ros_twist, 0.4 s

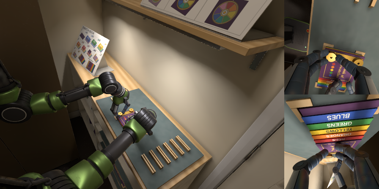R 561 115 937, -4 67 -74, -100 -6 1, 15, tips 0 -16 145, 12 16 147, -12 16 147. L 503 190 932, -1 0 -100, 98 21 -1, 15, tips 0 18 145, 12 -15 146, -12 -14 146. Camera 263 -350 1527, 44 66 -61, 87 -48 11

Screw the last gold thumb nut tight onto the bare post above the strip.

right_twist: {linear: {x: 0.000, y: 0.000, z: 0.000}, angular: {x: 0.00, y: 0.00, z: 0.00}}
right_gripper: {position: 0.016}
right_thumb: {thumb_x: 0.000, thumb_y: 0.000, thumb_z: 0.000}
right_index: {index_x: 0.000, index_y: 0.000, index_z: 0.000}
right_middle: {middle_x: 0.000, middle_y: 0.000, middle_z: 0.000}
left_twist: {linear: {x: 0.001, y: 0.001, z: 0.000}, angular: {x: 0.01, y: 0.01, z: -0.07}}
left_gripper: {position: 0.023}
left_thumb: {thumb_x: 0.000, thumb_y: 0.023, thumb_z: 0.006}
left_index: {index_x: 0.000, index_y: -0.018, index_z: 0.004}
left_middle: {middle_x: 0.000, middle_y: -0.019, middle_z: 0.004}
